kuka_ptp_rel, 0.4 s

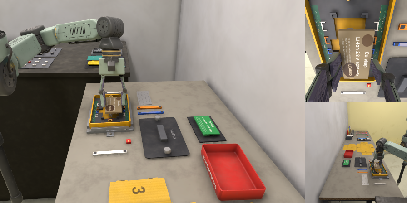R joints -91 90 74 128 68 93 50, 548 106 69, -1 -26 -97, 100 -1 0, 55. Torso joints 615. Base. Camera 566 -630 459, 14 87 -47, 99 -14 3

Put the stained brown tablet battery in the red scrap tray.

PTP_REL {A1 16.83, A2 3.67, A3 1.58, A4 -8.04, A5 1.07, A6 -3.63, A7 -7.48}
GRIP(47.1)
